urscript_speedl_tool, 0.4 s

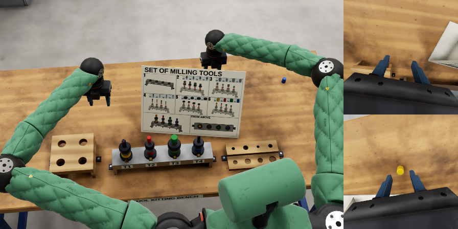R 182 1565 1328, 0 100 0, 99 0 13, 47. L -298 1471 1088, 1 100 0, 100 -1 -3, 59. Base. Camera 2426, 0 82 57, 100 0 0

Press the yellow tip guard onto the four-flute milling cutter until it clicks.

speedl(in_tool([-0.001, -0.001, 0.015, 0.00, 0.00, 0.00]), a=5) # right
rq_move(146) # right
speedl(in_tool([0.011, -0.012, 0.006, 0.00, 0.00, 0.00]), a=5) # left
rq_move(117) # left
set_base([0.000, 0.000, 0.000])
